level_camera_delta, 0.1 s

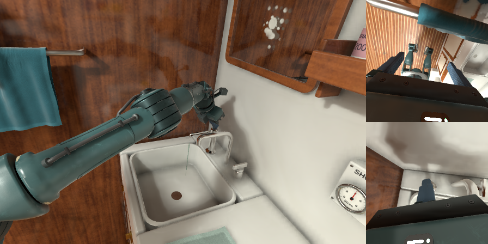R 162 391 719, 44 81 39, 66 0 -75, 0. L -579 115 427, 0 100 1, 93 -1 37, 110. Camera 1374, 3 47 88, 100 -7 0

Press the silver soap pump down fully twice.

R501526499498500502501 L499501498500500500500
